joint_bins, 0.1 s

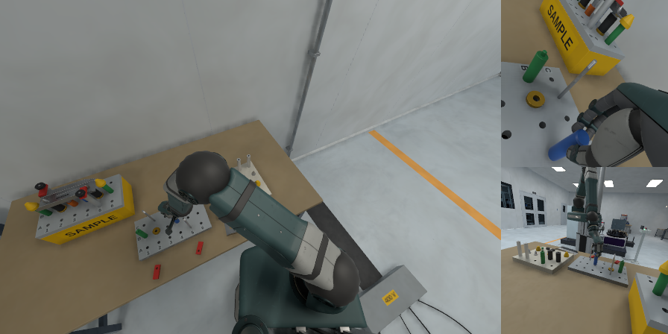R joints -62 53 104 -15 1, 321 526 98, 0 3 -100, 48 87 3, 14, tips 15 32 124, 24 61 125, 6 60 125. Torso joints 775. Base. Head 0 54. Camera 13 173 898, 59 0 -81, 0 -100 0

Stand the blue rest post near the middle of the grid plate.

128 130 127 127 128 0 128 128 128 128 128 128 128 128 128 128 128 128 128 128 128
